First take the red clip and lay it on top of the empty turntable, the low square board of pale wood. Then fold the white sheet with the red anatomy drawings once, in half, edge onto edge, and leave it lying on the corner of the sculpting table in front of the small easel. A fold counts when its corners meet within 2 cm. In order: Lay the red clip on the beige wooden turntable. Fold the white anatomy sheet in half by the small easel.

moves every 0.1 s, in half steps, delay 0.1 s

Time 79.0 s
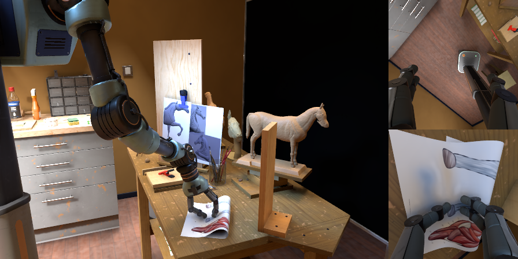C515 R509638488538593499593462498020t500486643i512523647m488521647e451539434 L327494574500600500590500457126t500575645i512426647m488426647e261419534

R505504496t500474504i500506500m500509500
R502504497t500475504i500503500
R502506497t500486503i500502499m500503499
R500508496t500501501i500495499m500494499
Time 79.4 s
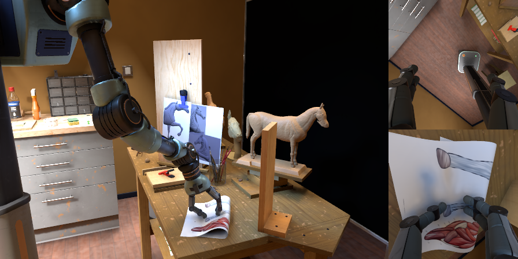C515 R511637488538593499593462498033t500478644i512527647m488528647e452539434 L327494574500600500590500457126t500575645i512426647m488426647e261419534

Rt500511498i500489498m500487498
Rt500519493i500483495m500481495
Rt500519493i500484495m500483495
Rt500510497i500492498m500491498
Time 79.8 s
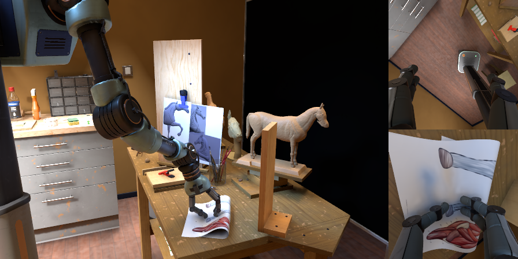C515 R511638487537593499593463497007t500491641i512515643m488514644e452539434 L327494574500600500590500457126t500575645i512426647m488426647e261419534

Rt500483506i500511504m500512504
Ri500513505m500517505
Rt500484505i500512504m500517505
Rt500490503i500507502m500512503
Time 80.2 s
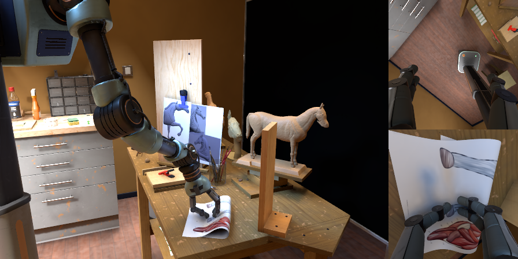C515 R511638487537593499593463497015t500485643i512518645m488518645e452539434 L328494574500600500590500457126t500575645i512426647m488426647e261419534

Rt500490503i500505501
Rt500489503i500504501
R499502497t500488503m500503500
Rt500487503i500501500m500501500
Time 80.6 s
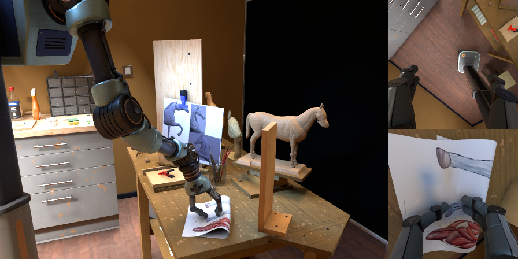C515 R511638487537593499593463497026t500482644i512524647m488527648e452539434 L328494574500600500590500457126t500575645i512426647m488426647e261419534

Rt500487503
Rt500487503m500499500
Rt500487504i500500501m500499500
Rt500487504i500500501m500498500
Rt500486504i500499500
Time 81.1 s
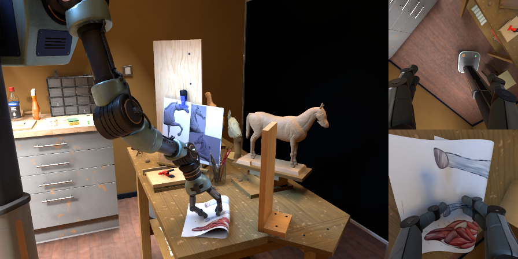C515 R511637487538593499593462497028t500479645i512523647m488525647e452539434 L327494574500600500590500457126t500575645i512426647m488426647e261419534

R498506496501502498500t500483503i500503500m500501500
R498506496500502493500t500482503i500504500
R499504497500500488500t500479502i500508500m500505500
R500504496500500488500t500479502i500508500m500506500
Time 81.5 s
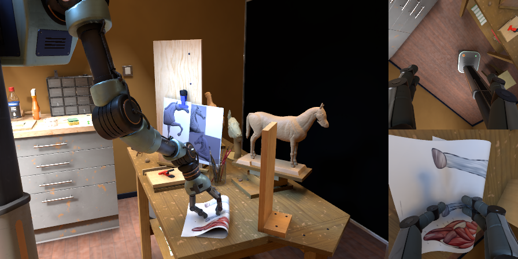C515 R512636487542591499591458497032t500476645i512525647m488525647e450539433 L327494574500600500590500457126t500575645i512426647m488426647e261419534

R502504497501500491500t500476501i500509499m500508499
R502506497499502495500t500478501i500507499m500507499
R502506497t500476500i500508499m500508499
R500506496501500498500t500477500i500506500m500504500
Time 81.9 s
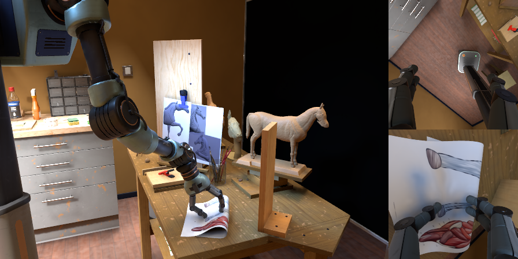C515 R513635488546589498589454497049t500467645i512534646m488533646e450540433 L327494574500600500590500457126t500575645i512426647m488426647e261419534

R503508495t500475499i500508500m500503500
R503508495i500504501
R503508495t500476499m500504500
R503510495i500499501m500505501
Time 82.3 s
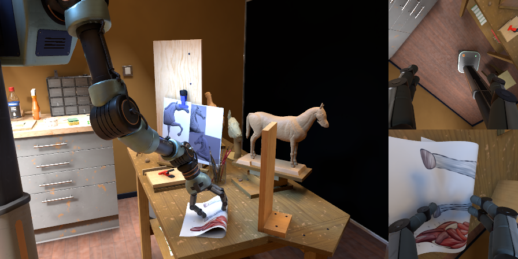C515 R514634488547588500588453497062t500459644i512540647m488536646e450539433 L327494574500600500590500457126t500575645i512426647m488426647e261419534

R504510493499502502500t500477499i500501500m500506501
R504510493
R506510494500502504500t500477499i500505500m500504500
R506512494499500509500t500479499i500504500
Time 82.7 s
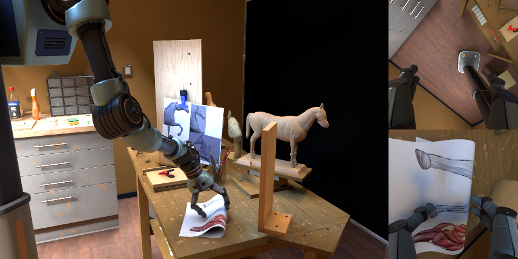C515 R516634488545589499589455497072t500453644i512541647m488542647e453539433 L327494574500600500590500457126t500575645i512426647m488426647e261419534

R508514493499500513500t500478499i500506500m500505500
R510518494499502518500i500504500
R511520493499502522500t500480498i500505500m500505500
R509524492499500525500i500503500
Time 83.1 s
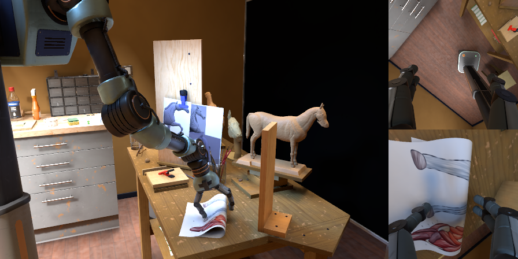C515 R519635488532595499595468497084t500446645i512547647m488547647e459537435 L327494574500600500590500457126t500575645i512426647m488426647e261419534

R508524493500500528500t500485498
R507526492500502528500t500488499
R506522494500502523500t500494499
R500518496499500518500t500499500
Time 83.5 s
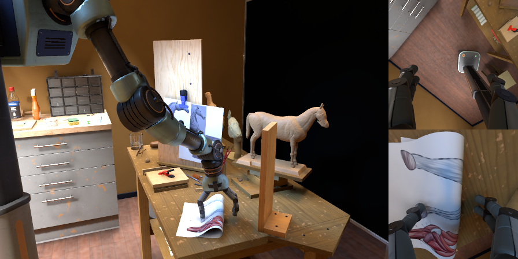C515 R520638487511599500599489496096t500436644i512549647m488549647e467535441 L328494574500600500590500457126t500575645i512426647m488426647e261419534

R499514497499500509500t500503501
R498510496501500503500t500506501
Rt500508502
Rt500510502
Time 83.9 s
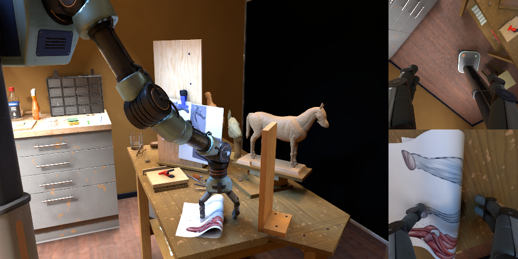C515 R520639487505600500600495497094t500438644i512549647m488549647e468535444 L327494574500600500590500457126t500575645i512426647m488426647e261419534

Rt500512502
R500506496t500511501i500498500m500497500
R498506496500500493500
R496504495t500508501i500495500m500496500
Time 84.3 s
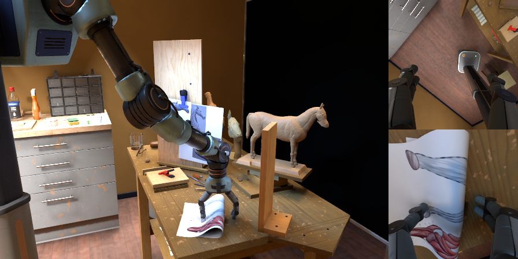C515 R519638487506600500600494497086t500444645i512548647m488547647e468535443 L327494574500600500590500457126t500575645i512426647m488426647e261419534

R493504496500500493500t500508501m500496500
R493506496500500493500t500513501i500495500m500495500
R490506497t500504501i500499500m500499500
R490508497t500511500i500493499m500493499
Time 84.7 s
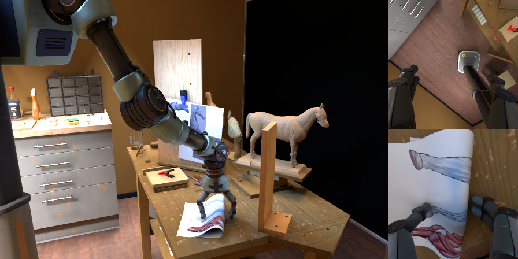C515 R518638487508600500600492497076t500450646i512543647m488543647e466535441 L327494574500600500590500457126t500575645i512426647m488426647e261419534

R493508496t500520498i500485498m500486498
R493508496t500521498i500484498m500485498
R495506497499500497500t500530494i500478496m500478496
R497502498t500522496i500482497
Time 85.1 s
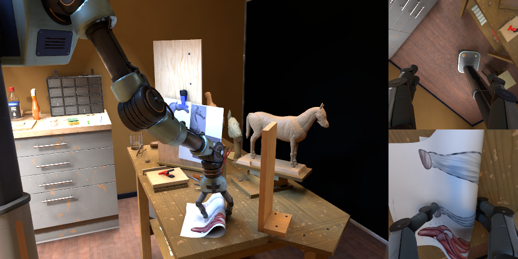C515 R516639487508600500600492497039t500471643i512527645m488527645e465536440 L327494574500600500590500457126t500575645i512426647m488426647e261419534

R497498498500500500500t500512498i500488499m500488499
R497494498t500502500i500495500m500495500
R497494498t500494503i500504502m500503502
R498494499500500500500t500488504i500512503m500511503
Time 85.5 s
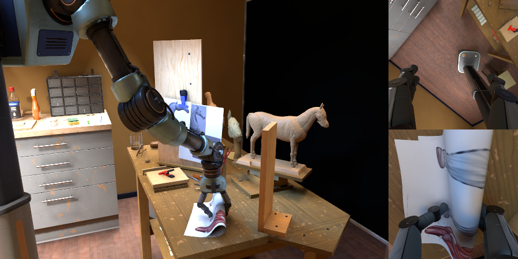C515 R516638487508600500600492497021t500480642i512518644m488519644e465535440 L328494574500600500590500457126t500575645i512426647m488426647e261419534

Rt500487503i500514502m500513502
Rt500488502i500511501m500512501
Rt500492501m500508500
Rt500497501i500499500m500503500
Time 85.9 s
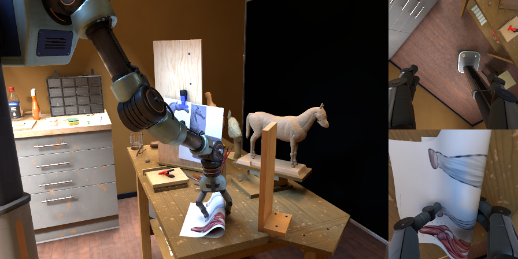C515 R516638487507600500600493497049t500466645i512532646m488533646e465535440 L328494574500600500590500457126t500575645i512426647m488426647e261419534

R499500497t500504500i500496500m500497500
Rt500514497i500490498m500489498
Rt500522494i500485496m500483496
Rt500520494i500485496m500484496
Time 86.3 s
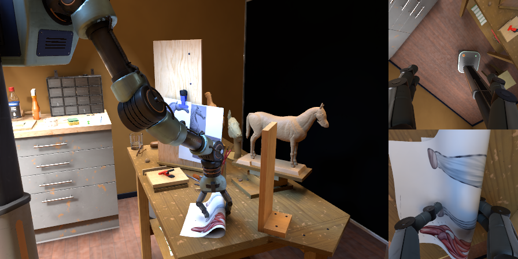C515 R516638487508600500600492497037t500473644i512526646m488528646e465535440 L328494574500600500590500457126t500575645i512426647m488426647e261419534

Rt500510498i500491499m500490499
Rt500501502i500497501m500496501
Rt500497503i500500502m500499502
Rt500497502
